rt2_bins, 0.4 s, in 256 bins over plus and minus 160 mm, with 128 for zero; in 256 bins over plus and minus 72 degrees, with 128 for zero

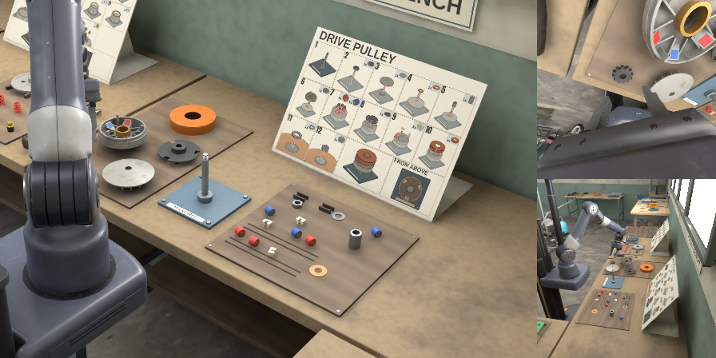R 333 283 71, -27 -34 -90, 79 -62 0, 58. Base. Camera -681 -969 1000, 68 49 -54, 61 -79 5

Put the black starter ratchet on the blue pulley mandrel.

0 128 129 106 127 128 128 121 128 128 128
